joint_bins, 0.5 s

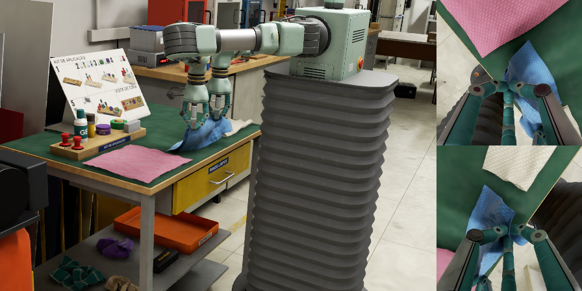R joints 76 3 -92 103 -140 110 66, 383 74 896, 0 0 -100, -100 3 0, 3, tips 0 -11 145, 8 4 146, -8 3 144. L joints 88 53 -108 127 -130 90 47, 382 241 896, 0 0 -100, 100 -4 0, 1, tips 0 8 144, 7 -6 143, -7 -5 143. Torso joints 403. Base. Camera -467 1701 1382, 44 -85 -31, -88 -47 6

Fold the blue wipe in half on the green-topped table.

140 127 136 136 137 138 130 16 128 128 128 128 128 128 128 128 128 146 131 131 136 141 139 125 0 128 128 128 128 128 128 128 128 128 130 128 128 128
